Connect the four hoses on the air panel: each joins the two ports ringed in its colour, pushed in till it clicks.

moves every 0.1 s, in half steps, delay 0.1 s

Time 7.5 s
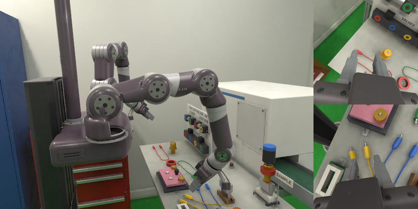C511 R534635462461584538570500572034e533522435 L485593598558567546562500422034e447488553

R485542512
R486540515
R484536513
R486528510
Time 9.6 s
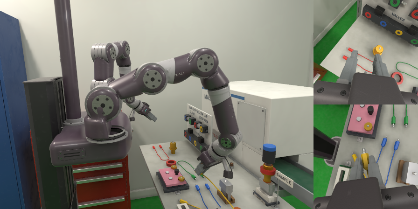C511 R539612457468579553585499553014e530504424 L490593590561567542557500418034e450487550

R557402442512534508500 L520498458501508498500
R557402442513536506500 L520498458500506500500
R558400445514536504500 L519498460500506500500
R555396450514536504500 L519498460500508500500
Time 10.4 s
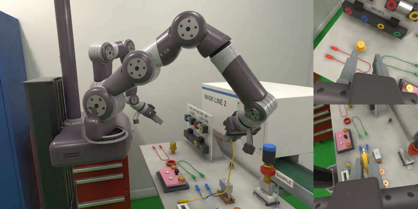C511 R562569435496565576600500506014e517482403 L500593573564567537549501413034e457486542

R534376489513530499500 L516500465498508499500
R538376496510530499500 L515500469500508500500
R547378502510532499500 L515498474500506500500
R552384505508532498500 L513498477501506498500
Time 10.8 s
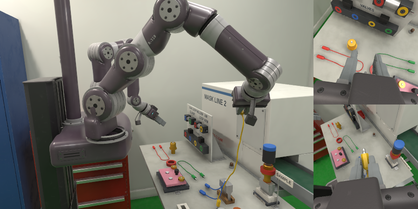C511 R570543433514558580599500483014e507472402 L504593565566567533545500411034e460486539

R552396505507528497500 L510498478501506498500
R548410507507526497500 L508498481
R539430506504520498500 L505500484498504499500
R526452505501514498500 L502500489
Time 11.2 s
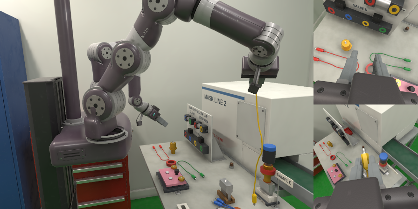C511 R581522434531554578593500463014e500467405 L506593561568567531542501409034e462486537

R512474503501508498500 L501498496
R502490501 L499498497
hold
hold
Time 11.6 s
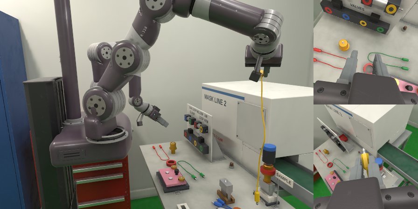C511 R585515435537553577590500457014e499465406 L507593559568567530540500408034e462486536

hold
hold
R496498502 L498498503
R496500502
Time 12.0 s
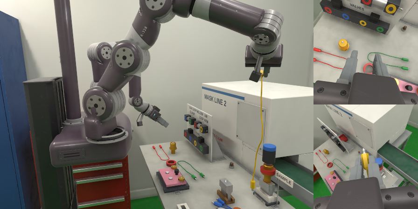C511 R585515434537553577590500457014e499466406 L507593559568567530540500408034e462486536

hold
hold
hold
hold
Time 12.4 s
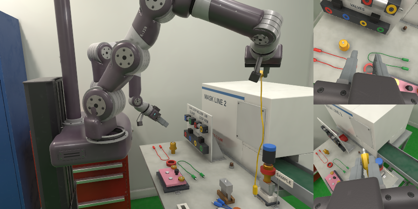C511 R584515435537553577590500457014e499465406 L507593560568567530540500408034e462486536

hold
L497500501
hold
hold
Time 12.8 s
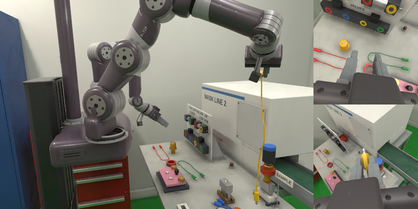C511 R584515435537553577590500457014e499465406 L507593560568567530540500408034e462486536

hold
hold
hold
hold
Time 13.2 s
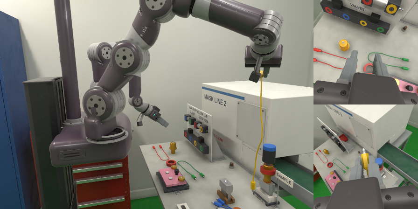C511 R584515435537553577590500457014e499465406 L507593560568567530540500408034e462486537

hold
hold
hold
hold
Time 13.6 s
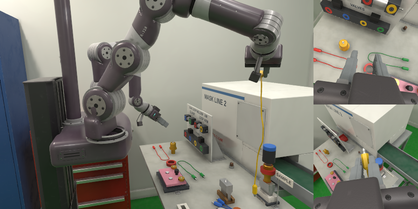C511 R584515435537553577590500457014e499465406 L507593560568567530540500408034e462486537

hold
hold
hold
hold
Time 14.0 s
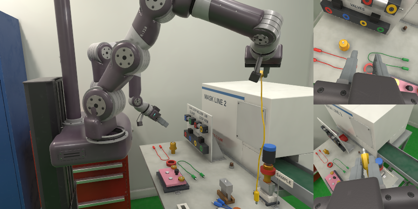C511 R584515435537553577590500457014e499465406 L507593560568567530540500408034e462486537

hold
hold
hold
hold
